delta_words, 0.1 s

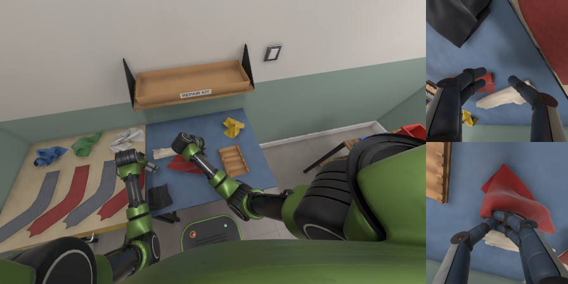R -84 793 402, -1 100 5, -74 2 -67, 0, tips 0 -7 144, 12 3 146, -12 2 145. L -335 806 333, 33 94 8, -80 23 56, 38, tips 0 28 145, 12 -26 147, -12 -27 147. Base. Camera 1669, 0 85 52, 100 0 0

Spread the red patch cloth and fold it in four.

R right 4 up 2 away 1 ccw 1t500524485i500479488m500482489 L right 0 open 1t500501500i500500500m500500500
